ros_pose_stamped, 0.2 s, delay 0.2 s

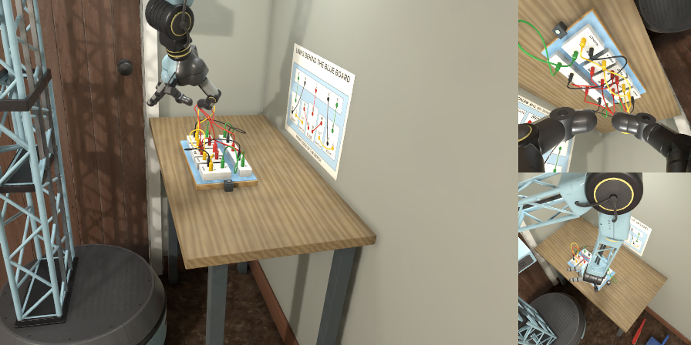R 391 -184 236, 26 41 -87, -84 54 0, 15, tips 0 -21 157, 30 121 160, 0 18 159, -30 124 158. Camera 265 -1342 616, 24 86 -44, 97 -23 8
pose: {position: {x: 0.3910, y: -0.1840, z: 0.2364}, orientation: {x: -0.463, y: 0.849, z: 0.123, w: 0.222}}
gripper: {position: 0.0154}
thumb: {thumb_x: 0.0000, thumb_y: -0.0208, thumb_z: 0.1571}
index: {index_x: 0.0303, index_y: 0.1211, index_z: 0.1602}
middle: {middle_x: 0.0000, middle_y: 0.0179, middle_z: 0.1590}
ring: {ring_x: -0.0303, ring_y: 0.1237, ring_z: 0.1575}

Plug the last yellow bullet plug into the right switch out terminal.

pose: {position: {x: 0.4152, y: -0.1476, z: 0.1480}, orientation: {x: -0.476, y: 0.852, z: 0.105, w: 0.193}}
gripper: {position: 0.0122}
thumb: {thumb_x: 0.0000, thumb_y: -0.0202, thumb_z: 0.1576}
index: {index_x: 0.0303, index_y: 0.1251, index_z: 0.1573}
middle: {middle_x: 0.0000, middle_y: 0.0167, middle_z: 0.1595}
ring: {ring_x: -0.0303, ring_y: 0.1249, ring_z: 0.1575}
